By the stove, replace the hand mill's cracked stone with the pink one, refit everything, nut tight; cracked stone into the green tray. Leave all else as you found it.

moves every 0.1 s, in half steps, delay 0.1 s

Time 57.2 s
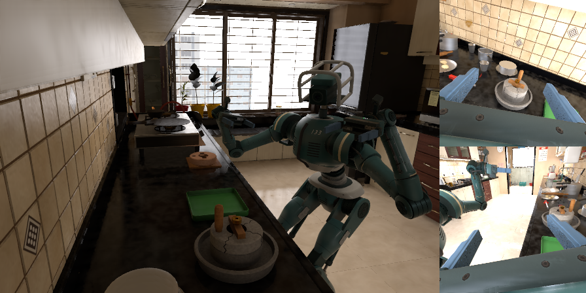C517 R526572571550509414416483449110e524626657 L591555463416511447446501584110e663617473

hold
R500496500 L500496500
R500484500e500484500 L500484500e500484500
R500466500e500466500 L500466500e500466500
R500452500e498452499 L500452500e501452498
R500448500e497450498 L500448500e504444497
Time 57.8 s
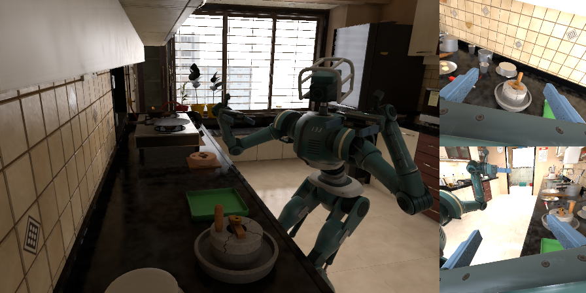C517 R526566571550509414416483449110e524620657 L591548463416511447446501584110e663610473

R500452500e498454499 L500452500e503450499
R500456500e500456500 L500456500e500456500
R500458500e500458500 L500458500e500460500
R500458500e500458500 L500458500e500458500
R500460500e500460500 L500458500e500460500
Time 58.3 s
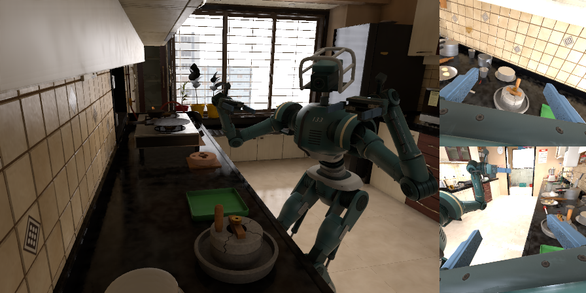C517 R526554571550509414416483449110e523608657 L591536463416511447446501584110e664598472

R500464500e502462501 L500464500e497466501
R500476500e505472503 L500476500e493480505
hold
hold
hold
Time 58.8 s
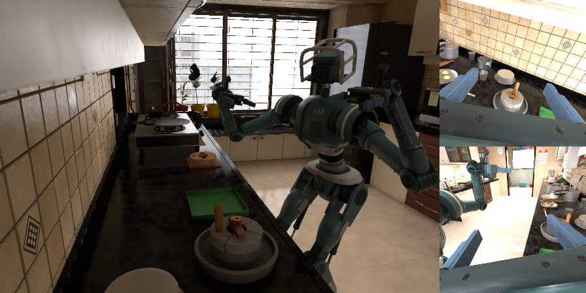C517 R526549571550509414416483449110e524602657 L591531463416511447446500584110e663593473

L500498500
hold
hold
B501503500
B503507500
B505511500
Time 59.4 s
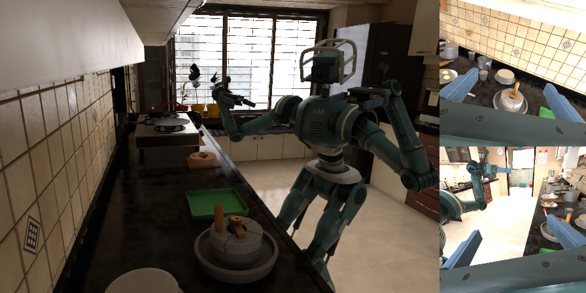C517 R526549571550509414416483449110e524603657 L591531463416511447446501584110e663593473

B507514500
B508518500
B510522501
B511526501
B512528501
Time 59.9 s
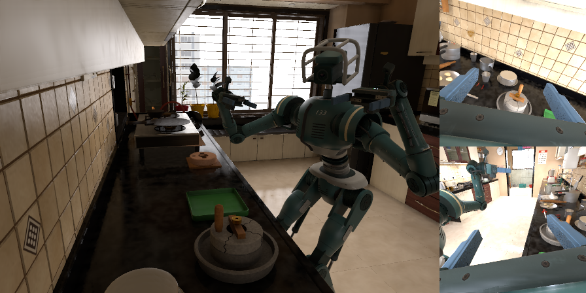C517 R527549560550509414416483449110e524603645 L592531453416511446446501584110e664593461

B513531500
B515533500
B516535500
B517537501
B517539501
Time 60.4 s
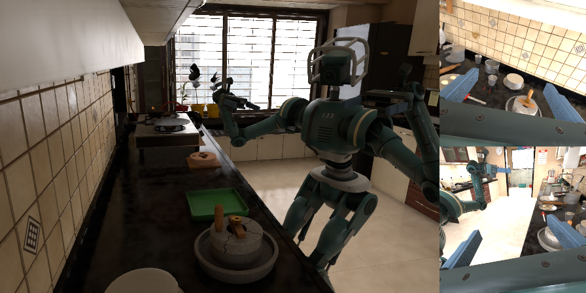C517 R528549541550509414416483449110e525603626 L593531434416511446446501584110e665593442

B517540501
B517540500
B518540500
B518539501
B517539501
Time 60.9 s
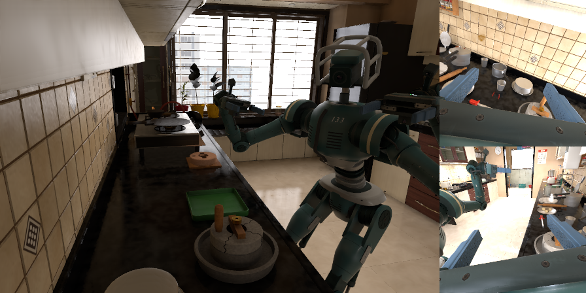C517 R530549518550509414416483449110e527603602 L595531411416511446446501584110e667593419

B517538501
B516536500
B515534500
B514532500
B513530501
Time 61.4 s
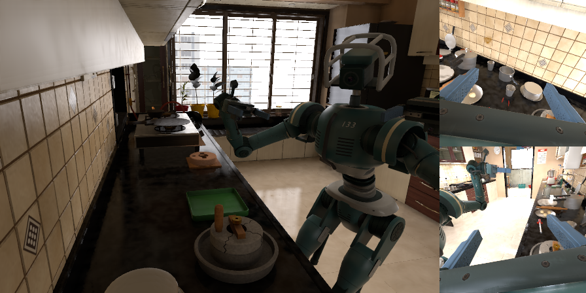C517 R531549497551509414416483449110e528603582 L596531390417511446446501584110e668593398

B512528501
B511524501
B509521500
B508517500
B506513500
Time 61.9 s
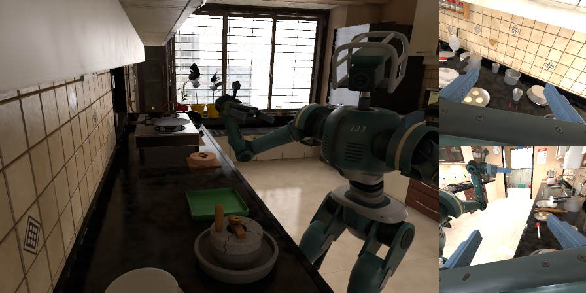C517 R532549482551509414416483448110e529603568 L598531376417511446446501584110e669593385

B504509500
B502505500
hold
hold
hold
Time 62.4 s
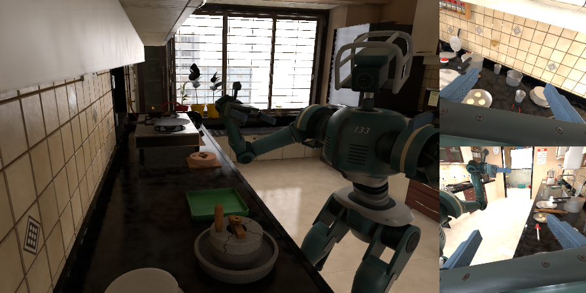C517 R532549479551509414416483448110e529603565 L598531372417511446446500584110e670593382

Le489504499
Le479508497
Le470510497
R497504501502500501460 L495504504497500496460e474504497
R492518502510504503460 L481516513489504482460e496490495
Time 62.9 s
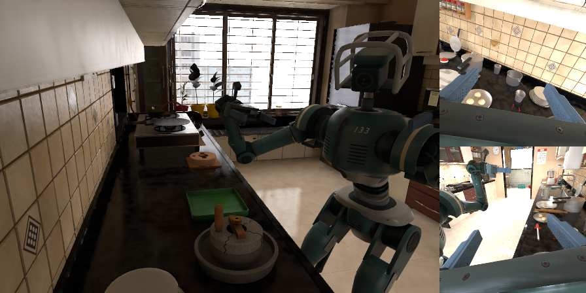C517 R532549479551509414416483448110e529603566 L598531372417511446446501584110e666594382

R485534506519508504460 L464530523477508467460
R478552511529512505460 L447544537467512449460
R474556513533514507460 L440548542464514445460e545418489
R478546511527512506460 L455538532472514457463
R484530507519508504465 L469528522482512471500
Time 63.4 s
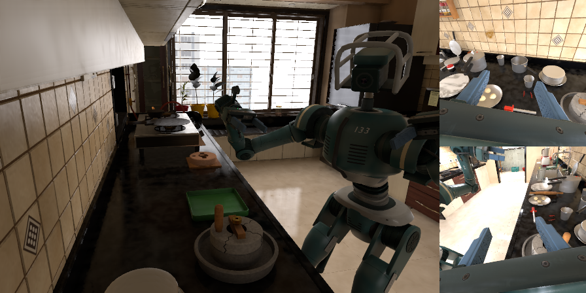C517 R527559481542530414412489453065e529599573 L586540380420529448460538583067e673579380

R488524505514504503500 L477520517488510477500e529440502
R488522505512504502500 L478520515488508480500e500462496
R488524505512506502500 L478518515488508480500e459496486
R488530505516508504500 L471524518484512475500
R481542510526510507500 L455536532475522459500
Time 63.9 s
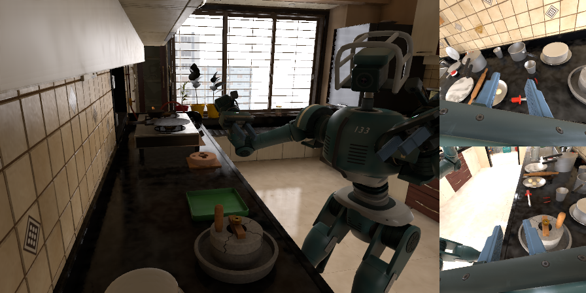C517 R524566482538540417411493456035e528597575 L581545383422538450474553580044e673572379

R471560516535514508500 L439552544467530445500
R464568519539516508500 L429558552465538439500e385490493
R467570518540516506500 L430560550465542439500e418462500
R469568519541516509500 L433558550467546440500e427458503
R468568521541518509500e496486503 L433560550471548442500e426462509
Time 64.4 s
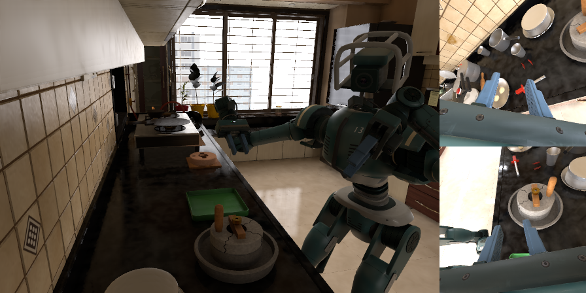C517 R517580486525565429406498465035e528593578 L566558394432560457525574562044e646571376

R468566521539518508500 L432560551474552444500e430460514
R470562517536516509500 L435560551476556445500e427468519
R476546514528512507500 L435558551479560447500e422478525
R484532512520508505500 L435558551483562449500e423476530
R492516507 L435556551485564453500e426480534
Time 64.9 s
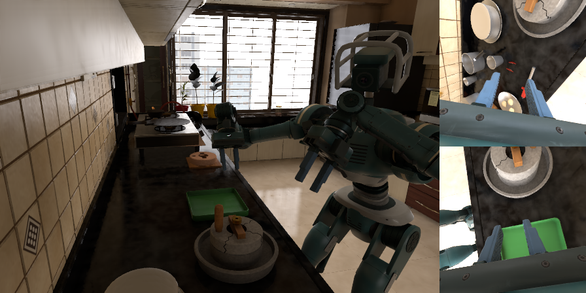C517 R510597491511587451402500478035e526589577 L548573407451581468581556519044e626562380

L435556551489566455500
L434556552492568457500
L434556552496570459500
L434554552499572461500
L435554551503572463500
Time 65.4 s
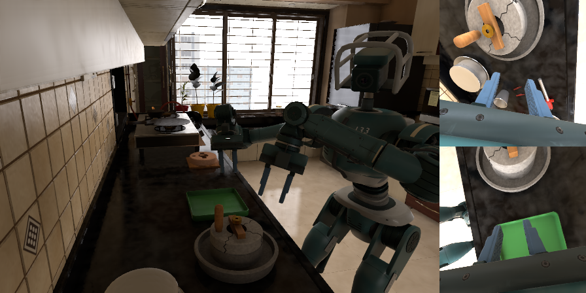C517 R509599492509589455402500480035e526589576 L529589421476596485588515456044e601560395

L436552549507572467500
L441548547509568471500
L453540538508556477500
L466528527507540483500
L481514513504522493500
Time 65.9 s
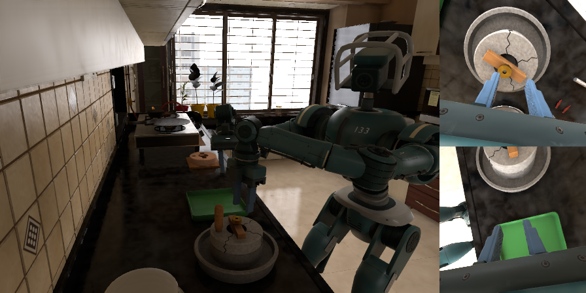C517 R509599492509589455402500480035e526589576 L515601432497600498555500416044e586562411

hold
hold
hold
hold
L500502500
L498514499
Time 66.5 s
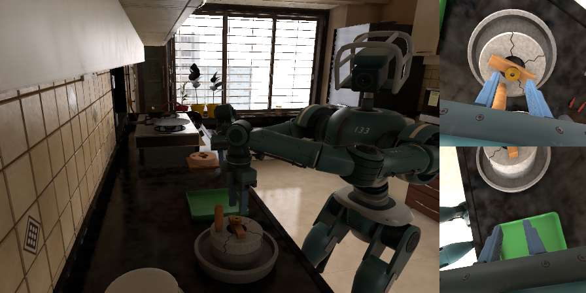C517 R509599492509589455402500480035e526589576 L513603434500600500547500412044e584563415

L497528501
L497538501
L500538500
L500532500
L500524500
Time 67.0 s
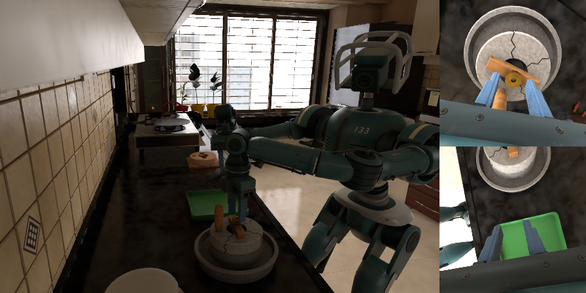C517 R509599492509589455402500480035e526589576 L512610434500600500547500412044e584566414

hold
L500504500
hold
L500500500500500500460
L500500500500500500460
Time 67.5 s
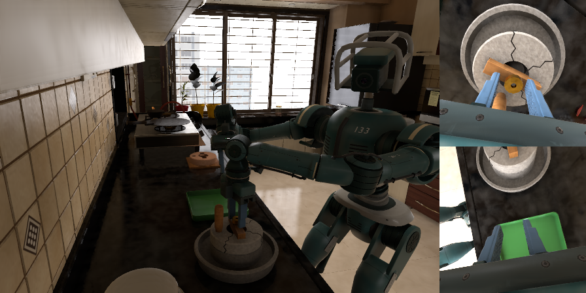C517 R509599492509589455402500480035e526589576 L512613434500600500547500412044e584568414

L500500500500500500460
hold
hold
hold
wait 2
L499500502500450500500
